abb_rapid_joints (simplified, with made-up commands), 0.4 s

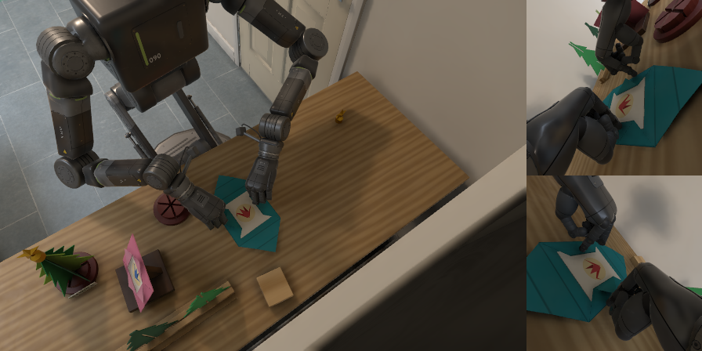R joints 13 28 -23 121 18 -66 14, 462 -154 13, 23 3 -97, 91 36 23, 0, tips 21 43 80, 18 45 123, 6 44 74, -10 40 66, -22 38 60. L joints 59 30 -78 99 45 -34 2, 493 -33 17, 32 -18 -93, -33 90 -29, 0, tips 21 -44 80, 17 -48 124, 6 -44 74, -10 -40 66, -22 -38 59. Torso joints 257. Camera 779 -300 928, -33 32 -89, 67 74 2
T_ROB_R: MoveAbsJ [13.2,27.9,-22.9,120.6,17.7,-66.4,13.7], v10, fine, tool0;
T_ROB_R: g_MoveTo 0.0;
T_ROB_R: Set_thumb [20.9,43.4,80.5];
T_ROB_R: Set_index [17.7,44.9,123.4];
T_ROB_R: Set_middle [5.9,43.8,74.5];
T_ROB_R: Set_ring [-9.8,40.2,66.1];
T_ROB_R: Set_little [-22.4,38.4,59.7];
T_ROB_L: MoveAbsJ [59.1,30.0,-78.0,98.7,45.0,-34.1,1.7], v10, fine, tool0;
T_ROB_L: g_MoveTo 0.0;
T_ROB_L: Set_thumb [20.7,-44.3,80.2];
T_ROB_L: Set_index [17.3,-47.6,124.5];
T_ROB_L: Set_middle [6.1,-43.7,74.3];
T_ROB_L: Set_ring [-10.1,-40.0,66.2];
T_ROB_L: Set_little [-22.4,-38.5,59.4];
Set_torso [256.7];

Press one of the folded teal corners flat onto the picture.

T_ROB_R: MoveAbsJ [12.8,27.7,-23.4,119.4,17.3,-66.0,13.5], v30, fine, tool0;
T_ROB_R: Set_thumb [20.5,44.7,79.9];
T_ROB_R: Set_index [15.7,53.8,126.4];
T_ROB_R: Set_middle [5.8,44.2,75.0];
T_ROB_R: Set_ring [-9.9,40.2,66.7];
T_ROB_R: Set_little [-22.4,38.4,59.6];
T_ROB_L: MoveAbsJ [59.7,31.5,-77.9,100.8,45.9,-35.7,1.9], v30, fine, tool0;
T_ROB_L: Set_thumb [21.1,-44.1,80.6];
T_ROB_L: Set_index [16.8,-50.3,125.4];
T_ROB_L: Set_ring [-10.2,-40.0,65.6];
Set_torso [255.8];
